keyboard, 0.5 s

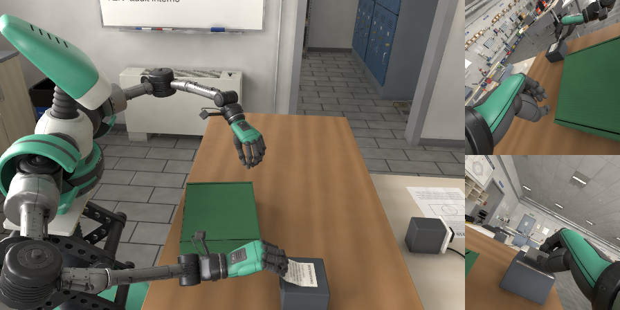R 119 689 683, 80 57 18, 58 -81 -3, 0, tips 15 43 123, 20 55 125, 4 55 125, -12 54 121, -27 53 110. L 51 629 1058, 11 98 -14, -57 18 80, 14, tips 15 -32 124, 21 -61 125, 4 -62 125, -12 -62 121, -28 -64 109. Base. Camera 1597, 0 49 87, 100 -1 0

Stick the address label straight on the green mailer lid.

R> d2 r3
